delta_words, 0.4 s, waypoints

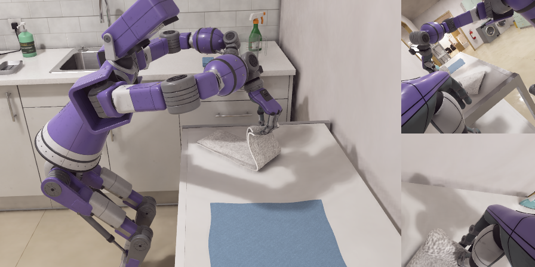R 200 587 1194, -7 100 7, 73 10 -68, 6, tips 15 28 125, 25 48 125, 3 49 127, -13 47 122. L 89 599 1621, -3 97 -25, 12 25 96, 45, tips 15 -17 124, 21 -77 125, 4 -77 125, -12 -77 122. Camera 712, -1 45 89, 100 3 0

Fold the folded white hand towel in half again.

R left 59 down 3 away 59 tipnear 4 close 6t502526492i495488494m502491495r500499500 L right 0 close 1t500500500i500499499m500500500r500501500
